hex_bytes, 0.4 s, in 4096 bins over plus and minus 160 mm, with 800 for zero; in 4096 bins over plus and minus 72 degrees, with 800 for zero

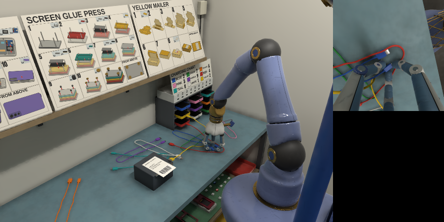R 220 744 1094, -2 100 2, -16 2 -99, 17, tips 0 -16 147, 15 9 146, -14 8 147. Base. Camera 759, 0 45 89, 100 0 0

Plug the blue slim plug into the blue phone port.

8027E27CB775911719FFF8008207E67D77EB7DC82D7ED7E1800800800
